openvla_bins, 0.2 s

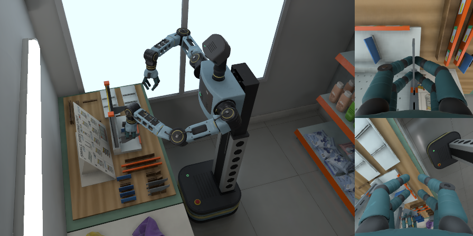R -166 -198 2047, -5 77 64, 97 18 -15, 14, tips 18 -15 131, 19 15 131, -19 16 131, -19 -16 131. L -282 109 1907, -18 69 70, 22 72 -66, 0, tips 19 6 130, 19 -7 130, -19 -6 131, -19 7 131. Base. Camera 1611, 2 -68 -73

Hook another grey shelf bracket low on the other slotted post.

128 128 128 128 128 128 33 128 128 128 128 128 128 128 128 128 128 128 128 128 128 128 128 128 128 0 128 128 128 128 128 128 128 128 128 128 128 128 128 128 128
